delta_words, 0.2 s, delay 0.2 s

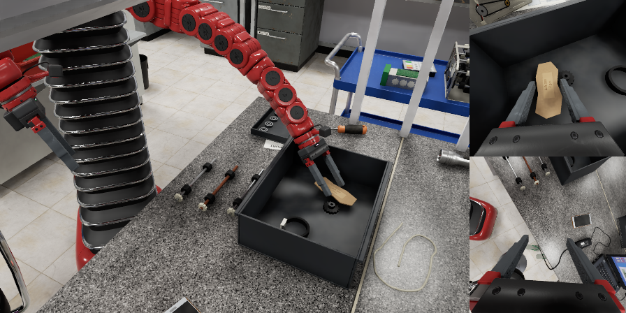R -332 449 605, 43 90 -5, 44 -26 -86, 80. L 284 690 793, 49 69 -54, -73 -1 -68, 53. Camera 732, 0 59 80, 100 -1 0

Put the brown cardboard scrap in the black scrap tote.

R right 0 L down 18 away 3 tipaway 1 ccw 1 close 10
